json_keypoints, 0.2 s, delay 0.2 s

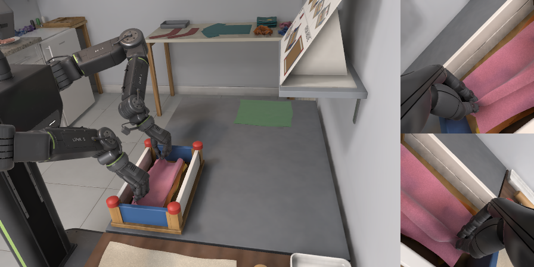R 483 -90 74, -12 0 -99, 99 3 -12, 0, tips 13 29 105, 18 40 105, 5 41 105, -10 39 102, -24 40 92. L 488 106 73, -5 -1 -100, -100 2 5, 0, tips 14 -33 105, 19 -42 106, 6 -43 106, -10 -38 102, -24 -40 92. Base. Camera 871 -741 713, -23 82 -52, 97 23 -7
{"right": {"points": [498.4, -90.1, 193.5, 473.5, -90.2, 75.7, 493.3, -89.7, 73.2], "thumb": [12.5, 28.7, 104.8], "index": [17.6, 40.1, 104.8], "middle": [4.7, 41.1, 105.2], "ring": [-10.1, 38.7, 102.4], "little": [-23.6, 40.0, 91.6]}, "left": {"points": [493.9, 106.7, 193.1, 477.9, 106.1, 73.7, 497.9, 105.8, 72.7], "thumb": [14.3, -33.0, 104.9], "index": [19.4, -42.2, 105.6], "middle": [5.9, -42.5, 105.7], "ring": [-10.4, -38.4, 102.2], "little": [-23.5, -40.0, 91.8]}, "base": [0.0, 0.0, 0.000]}

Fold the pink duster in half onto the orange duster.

{"right": {"points": [498.4, -90.2, 193.6, 461.2, -90.7, 77.3, 505.5, -89.4, 71.7], "thumb": [12.4, 20.8, 104.4], "index": [17.6, 59.5, 105.5], "middle": [3.3, 57.9, 105.0], "ring": [-10.8, 57.3, 102.2], "little": [-23.7, 56.7, 91.8]}, "left": {"points": [493.9, 106.7, 193.1, 465.3, 106.4, 74.4, 510.4, 105.6, 72.1], "thumb": [12.5, -20.3, 103.9], "index": [17.6, -59.6, 104.5], "middle": [3.2, -58.9, 104.7], "ring": [-10.6, -57.5, 102.4], "little": [-23.5, -58.7, 91.8]}}
